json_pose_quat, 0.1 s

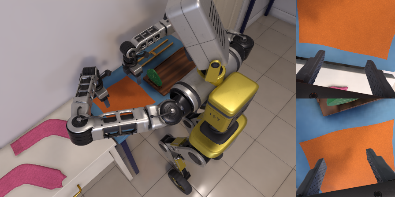R 404 105 898, 0 -1 -100, -100 5 0, 70. L 412 309 899, -1 0 -100, -100 5 1, 70. Base. Camera -206 489 1796, 43 -32 -84, -69 -72 -8
{"right": {"position": [0.404, 0.105, 0.898], "rotation": [0.003, 0.688, -0.726, 0.003], "gripper": 0.070}, "left": {"position": [0.412, 0.309, 0.899], "rotation": [0.003, 0.689, -0.725, -0.002], "gripper": 0.070}, "base": [0.000, 0.000, 0.000]}

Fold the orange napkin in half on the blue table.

{"right": {"position": [0.404, 0.105, 0.878], "rotation": [0.000, 0.688, -0.726, 0.000]}, "left": {"position": [0.412, 0.309, 0.879], "rotation": [0.001, 0.690, -0.724, -0.002]}}
